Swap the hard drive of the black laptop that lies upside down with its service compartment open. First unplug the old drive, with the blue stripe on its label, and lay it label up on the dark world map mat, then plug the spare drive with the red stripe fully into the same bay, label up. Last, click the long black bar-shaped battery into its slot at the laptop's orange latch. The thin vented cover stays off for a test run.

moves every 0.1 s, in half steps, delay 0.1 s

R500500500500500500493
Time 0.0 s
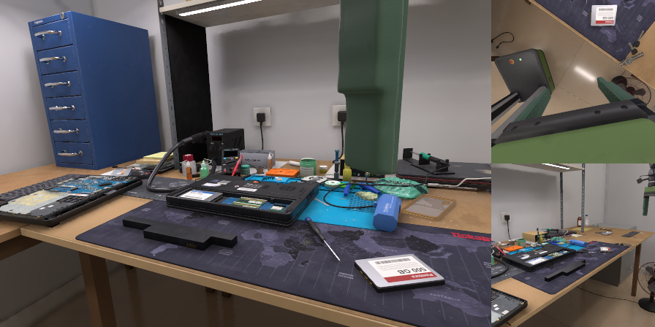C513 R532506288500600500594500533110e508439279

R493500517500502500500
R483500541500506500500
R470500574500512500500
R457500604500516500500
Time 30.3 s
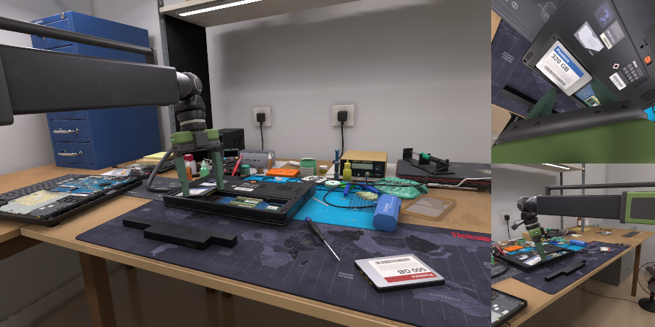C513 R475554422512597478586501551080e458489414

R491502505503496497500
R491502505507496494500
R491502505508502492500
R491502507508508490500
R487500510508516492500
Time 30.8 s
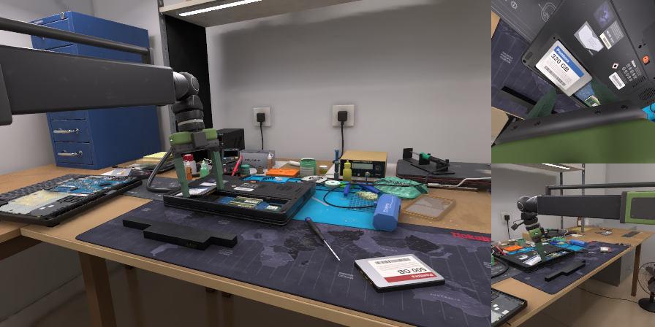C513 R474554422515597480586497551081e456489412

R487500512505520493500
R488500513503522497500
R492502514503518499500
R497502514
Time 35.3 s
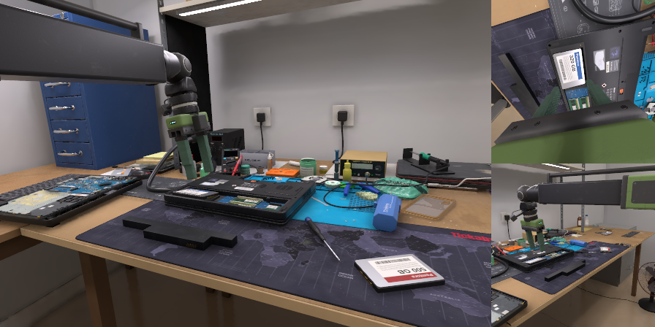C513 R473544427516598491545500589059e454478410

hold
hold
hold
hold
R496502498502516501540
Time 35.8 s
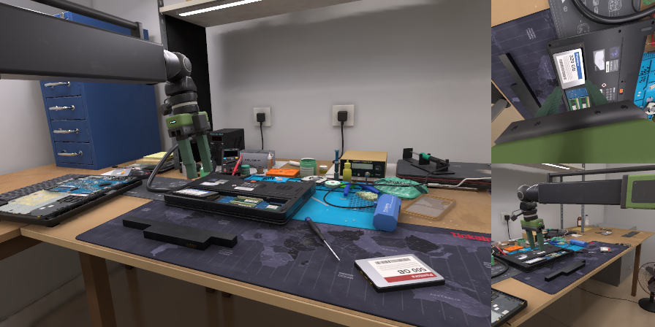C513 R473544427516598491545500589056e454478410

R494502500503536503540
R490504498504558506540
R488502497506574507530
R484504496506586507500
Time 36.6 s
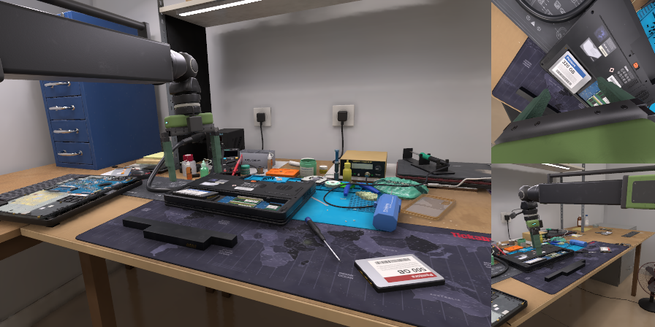C513 R469545427504599490591500541110e458478410

R485502500510592502500
R487502501511592500500
R487502501511590500500
R489502500509582499500
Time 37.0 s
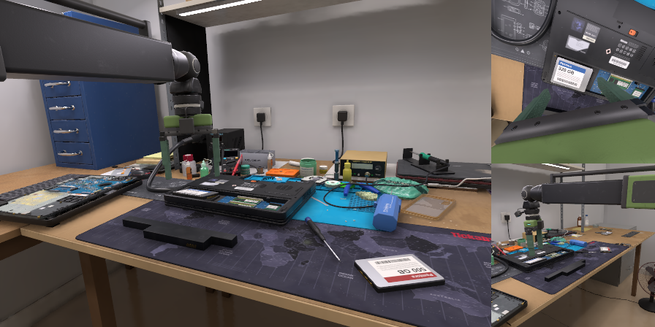C513 R467545427500600495600500493110e458478406

R492502499507572499500
R494500500505554498500
R494500500505538498500
R496500500503522499500
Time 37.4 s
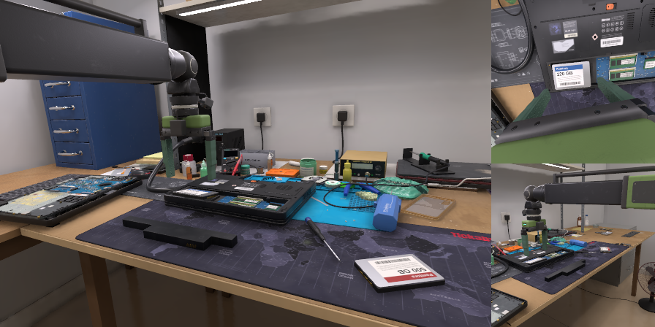C513 R466545427500600499590500456110e457478404

hold
hold
hold
hold
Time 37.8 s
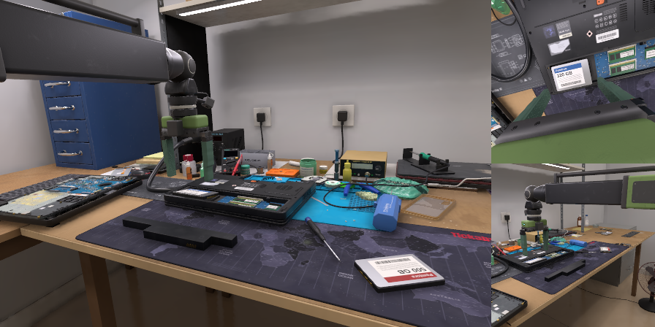C513 R465545427500600500587500450110e457478403

hold
R500510500e500510500
R500526500e500526500
R500544500e500544500
R500556500e500554500
R500556500e500556500
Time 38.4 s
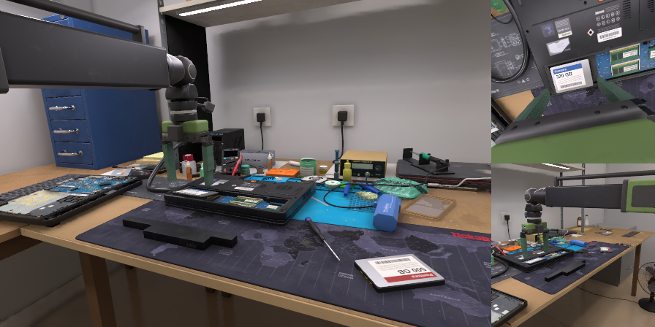C513 R465550427500600500587500450110e457483403

R500544500e500544500
hold
hold
hold
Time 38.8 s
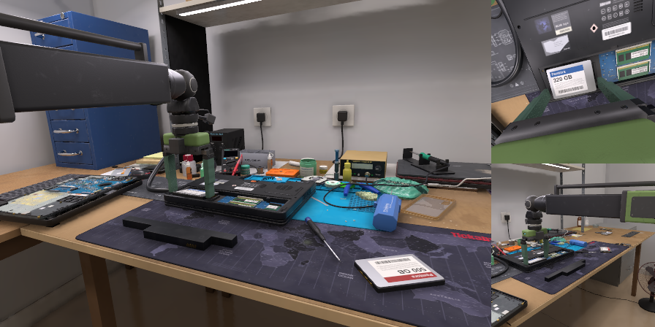C513 R465556427500600500587500450110e457489403

hold
R500500500500500500477
hold
hold
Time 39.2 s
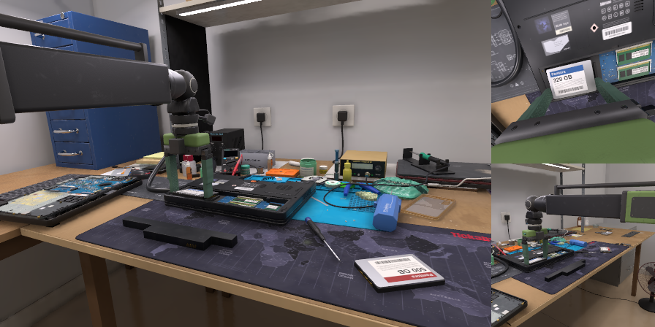C513 R465556427499600500587500450099e457489403

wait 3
R500496500
R500482500e499482502
R500464500e499464502
R500448500e500450500
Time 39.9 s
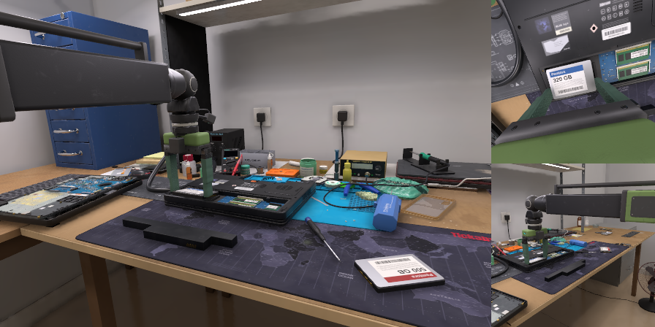C513 R465554427500600500587500450099e457487403

R500442500e500442500
R500448500e500448500
R500464500e498464499
hold
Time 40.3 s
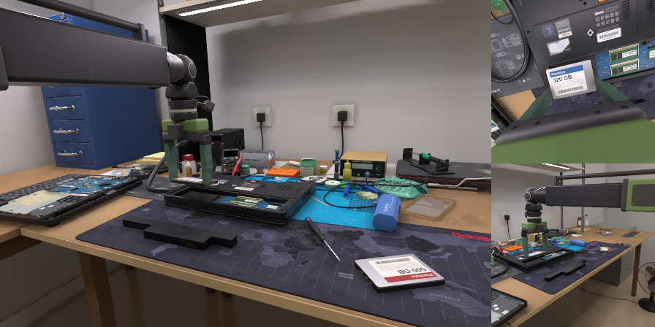C513 R465546426500600500587500450099e457479403

hold
hold
hold
R517500479501512498500
R533500455503526497500
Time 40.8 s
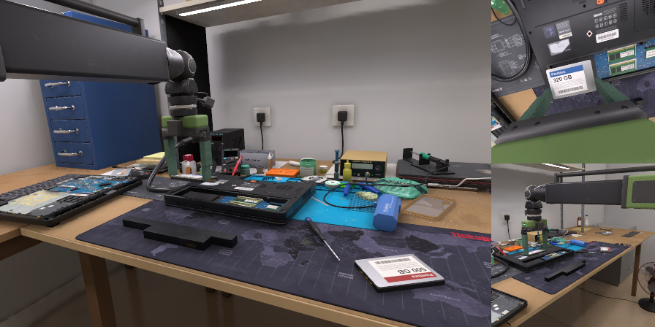C513 R466545426500600500586500450099e457478403

R558498422504544495500
R573498400506556496500
R585498388505564493500
R588500381505566493500
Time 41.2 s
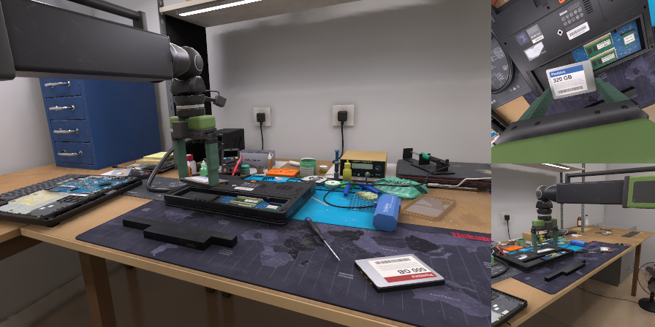C513 R476545413502600503570500429099e464478388

R589500379503568493500
R590500377504568491500
R591498379504568491500
R591498379502568490500
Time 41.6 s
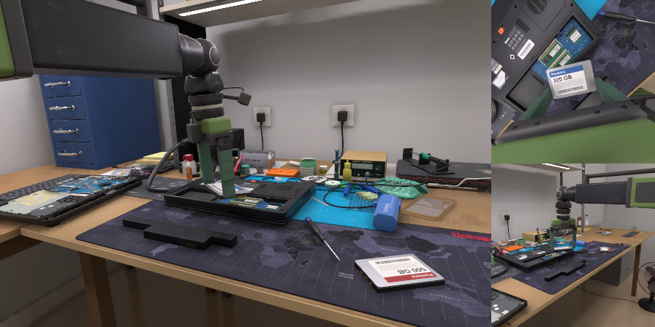C513 R490545394507600503540500408099e472478370

R591496378501568492500
R589496379499568491500
R581496388499562491500
R567498404499552493500
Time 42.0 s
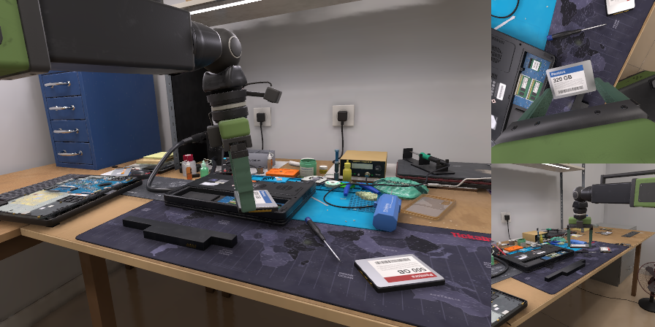C513 R504544375512599500504500400099e481478355

R551498428499540493500
R536500450498528495500
R521500470
hold
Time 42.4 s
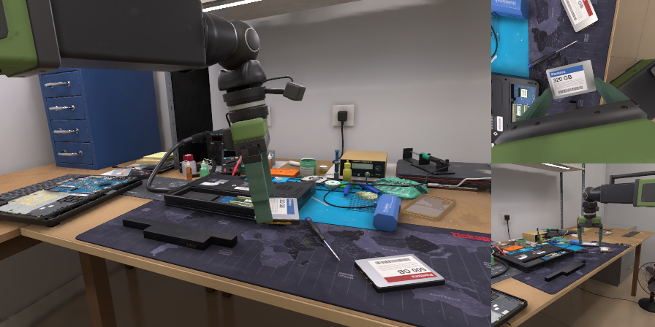C513 R511544365515599497485500401099e485478348

hold
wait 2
R500500500
R500508500e501510498
R500524500e501524498
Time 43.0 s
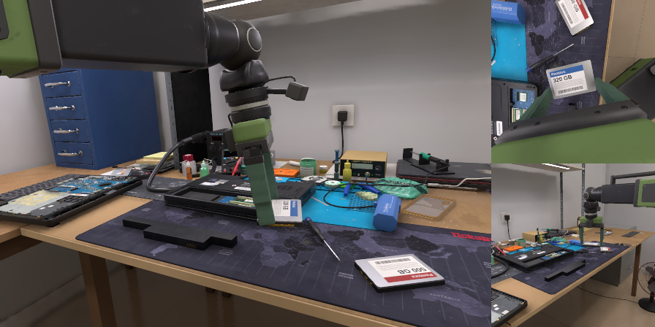C513 R511544365515599497485499401099e485478347

R500544500e503542499
R500562500e504554500
R500574500e504560500
R500576500e504562500
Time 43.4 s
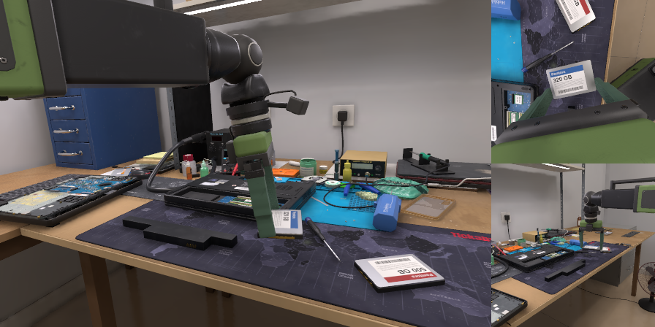C513 R511552365515599497485499401099e485486347

R500572500e503562499
R500564500e497562501
R499546502e496548500
hold
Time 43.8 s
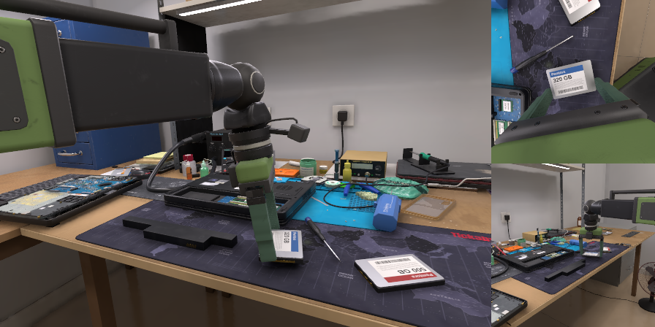C513 R511562365515599497485499401099e485495347

hold
R500500500
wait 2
R500500500500502500511
hold
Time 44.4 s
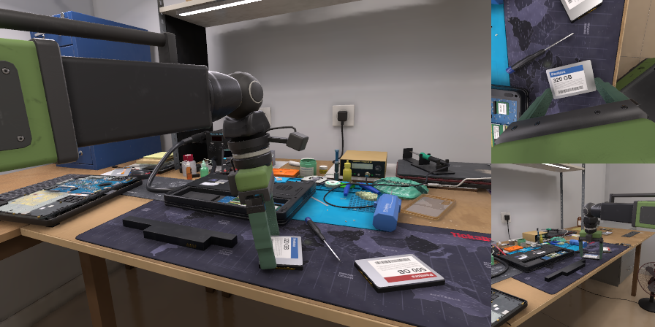C513 R511563365515599497485499401099e485497348

hold
hold
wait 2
R500498500
R500488500e501488498
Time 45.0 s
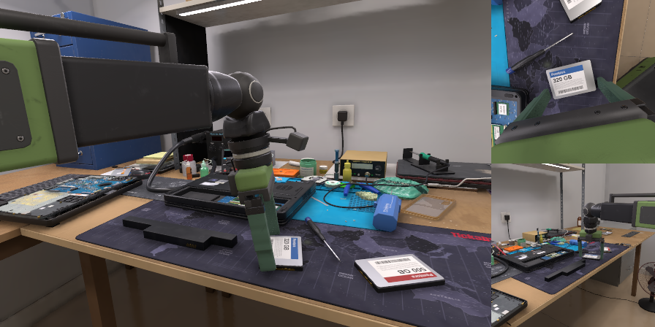C513 R511563365515599497484499401110e485497348

R500470500e501470498
R500450500e500454500
R500434500e498442499
R500426500e496438500
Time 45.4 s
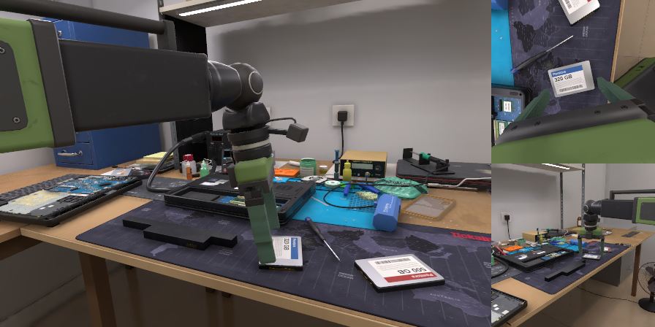C513 R511557365516599497484499401110e485491348

R500426500e498438499
R500434500e503438499
R500452500e504450500
hold
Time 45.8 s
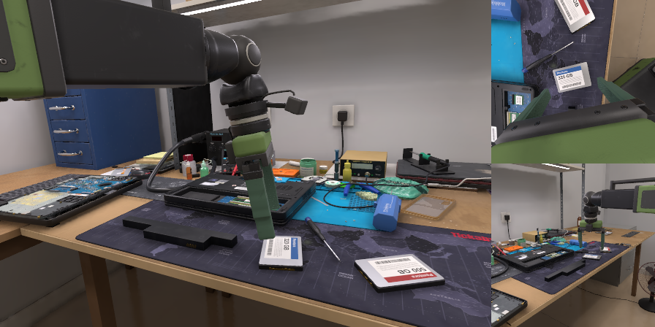C513 R511547365516599497484499401110e485481348

hold
hold
hold
R518500492501514503500
R539500484500532504500
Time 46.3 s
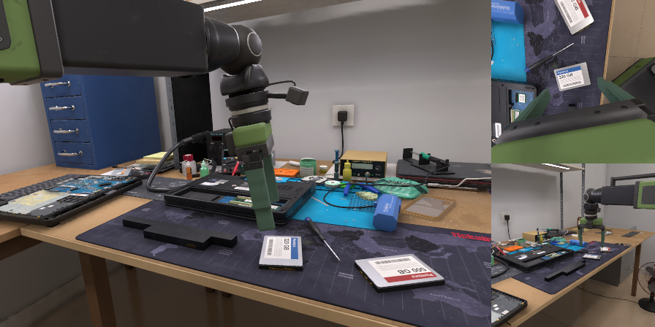C513 R511546365515599497484499401110e486480347

R565502473501554507500
R583502467503570508500
R593502463505580509500
R598502460506586507500
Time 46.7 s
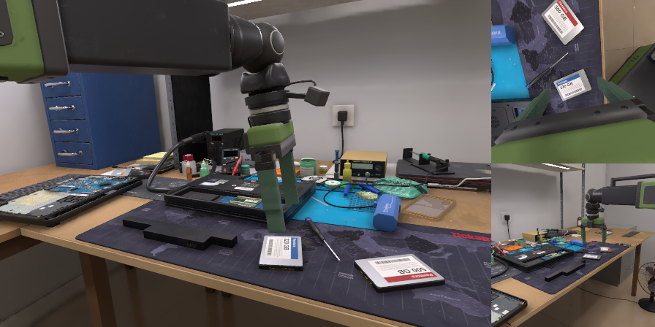C513 R521546361510599494457499410110e499480346

R601502459508586508500
R600502461508588508500
R602502462508586506500
R600502463509586504500
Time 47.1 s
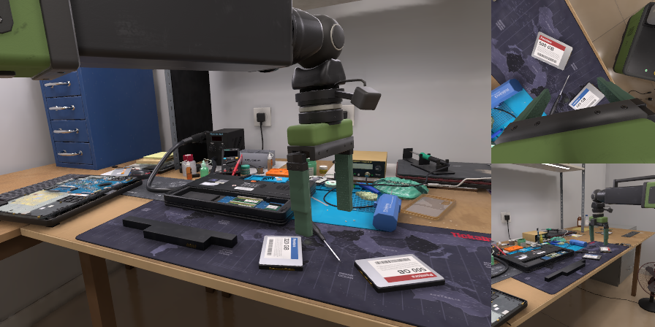C513 R537546355503600495421500439110e518480341

R592500466507578503500
R579500470508566501500
R561500478506550500500
R544500483504536500500
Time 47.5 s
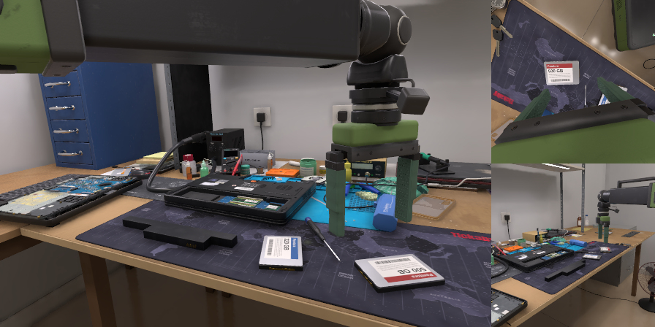C513 R551547349500600499403500476110e532480335

hold
hold
hold
hold
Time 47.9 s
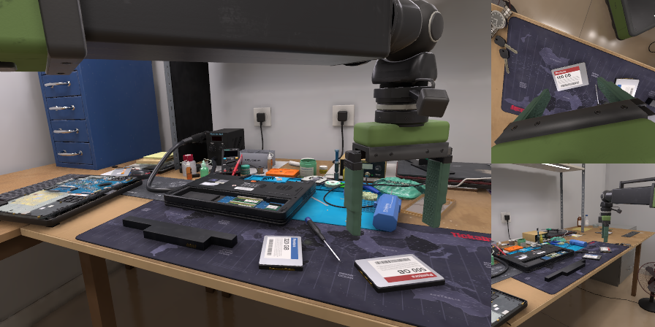C513 R555547348500600500401500488110e534480333

hold
R508500492
R512500486500502500500
R512500486
hold
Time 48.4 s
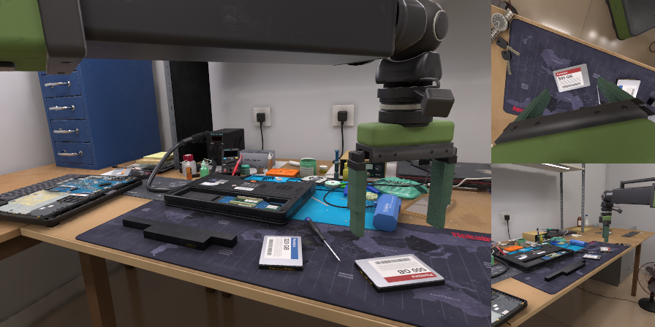C513 R556547346500600500401500489110e536480332

hold
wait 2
R500510500e499510502
R500526500e499526502
R500546500e499544502
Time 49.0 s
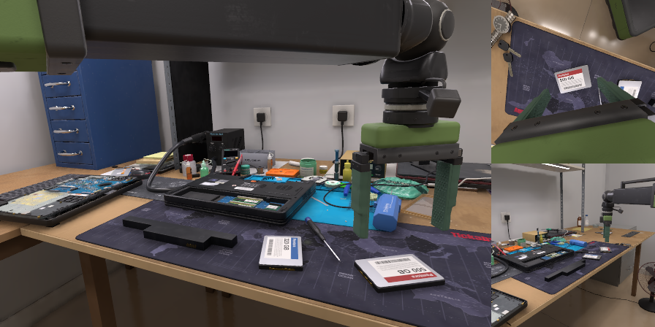C513 R557548346500600500401500489110e536481332

R500562500e499556502
R500570500e499560502
R500572500e499562502
R500564500e499562502
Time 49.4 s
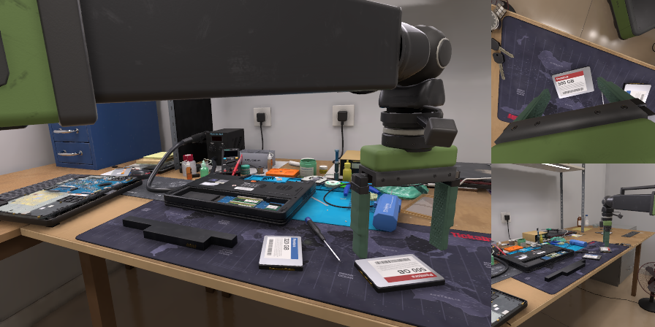C513 R557557346500600500401500489110e536490332

R500546500e499546502
hold
hold
hold
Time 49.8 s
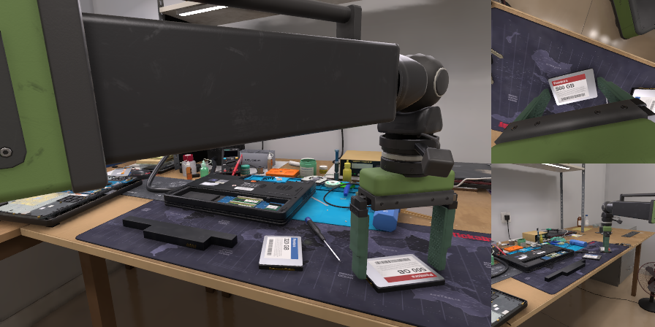C513 R557563346500600500401500489110e536496332

R500500500500500500477
hold
hold
hold
hold
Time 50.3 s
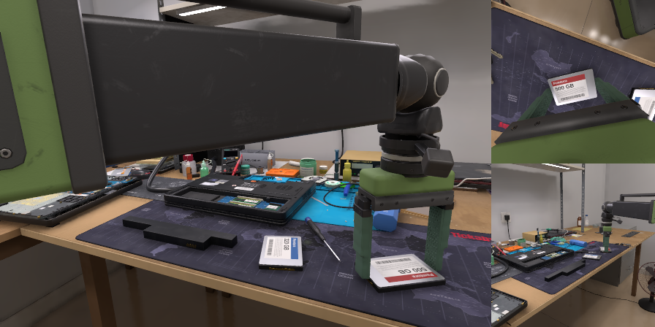C513 R557563346500600500401500489098e536496332

hold
hold
R499496502
R500502500
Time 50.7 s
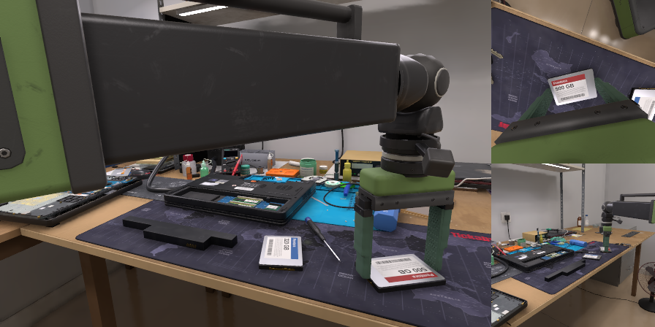C513 R556563346500600501401500489098e536496332

hold
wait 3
R500500500500500500510
R500500500500500500509
hold
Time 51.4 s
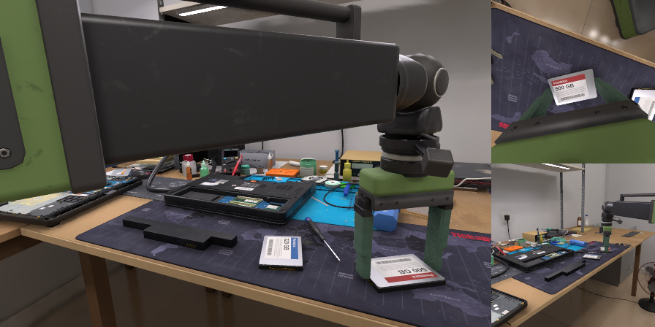C513 R556563346500600500401500489106e536496332

hold
hold
hold
hold
R500500500
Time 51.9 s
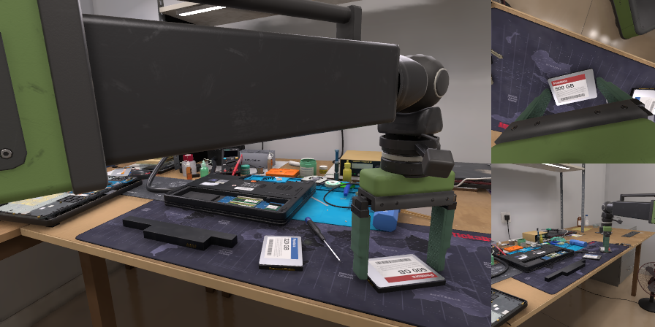C513 R556563346500600500401500489106e536496331

R500502500
hold
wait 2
R500500500500500500480
hold
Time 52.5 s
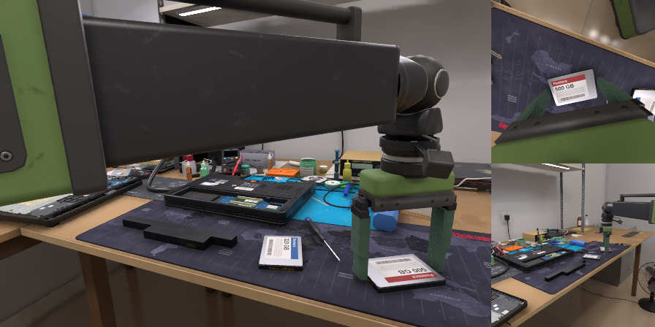C513 R557563346500600500401500489106e536496331

hold
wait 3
R499498502
R499488502e502488501
R499472502e502472501
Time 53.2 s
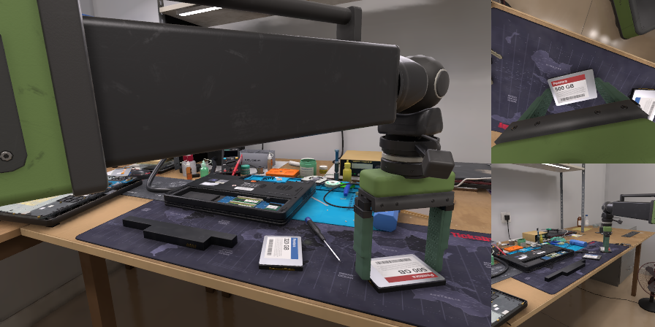C513 R557563346500600500401500489099e536496332

R500452500e502456501
R500436500e502444501
R500428500e502440501
R500428500e502438501
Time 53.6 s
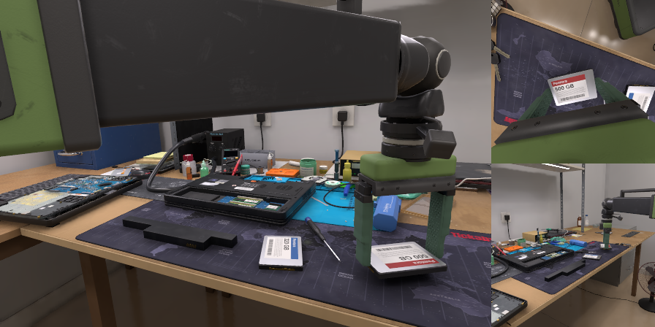C513 R557555346500600500401500489099e536488332

R500438500e502440501
R500456500e502456501
hold
hold
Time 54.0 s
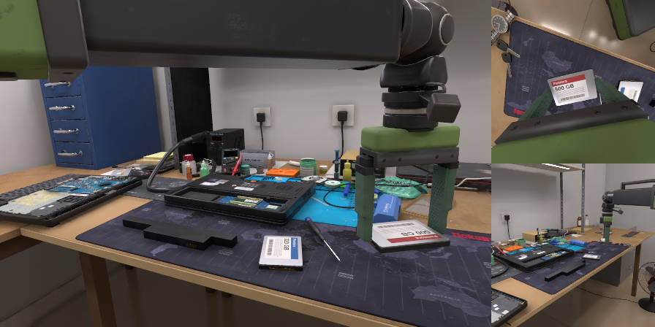C513 R557547346500600500401500489099e536480332

hold
hold
R481500520500484500500
R460500540500466500500
R431500567500444500500
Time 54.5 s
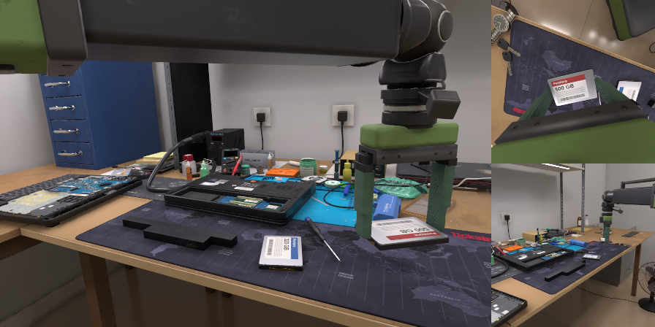C513 R554547348500600500401500483099e534480333

R413500585500428500500
R400500597500418500500
R393500603501414498500
R392500605503412499500
